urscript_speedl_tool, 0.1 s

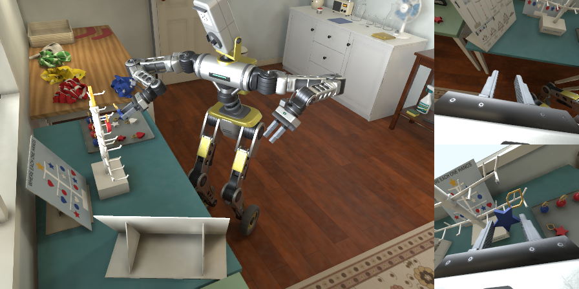R -423 771 1317, -78 51 -36, -35 13 93, 54. L 225 709 1058, -63 72 -30, -39 5 92, 36. Base. Camera 1026, 1 58 82, 100 -2 0

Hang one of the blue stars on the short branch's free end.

speedl(in_tool([0.162, -0.079, -0.029, 0.05, 0.74, -1.09]), a=5) # right
rq_move(143) # right
speedl(in_tool([0.000, 0.000, 0.000, 0.00, 0.00, 0.00]), a=5) # left
rq_move(172) # left
set_base([0.000, 0.000, 0.00])
